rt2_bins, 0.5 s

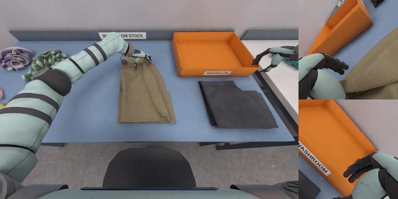R 513 -480 962, 0 0 -100, 100 0 0, 40, tips 13 13 105, 18 66 106, 3 65 105. L 657 37 843, 5 -13 -99, -40 91 -14, 81, tips 12 11 103, 18 -89 104, 3 -89 106. Base. Head 0 49. Camera 178 -2 1274, 48 0 -87, 0 -100 0

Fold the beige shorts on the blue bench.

0 128 128 128 128 128 128 130 128 128 128 128 128 128 128 128 128 124 129 133 102 116 123 0 128 128 128 128 128 128 128 128 128 128 128 128 128 128
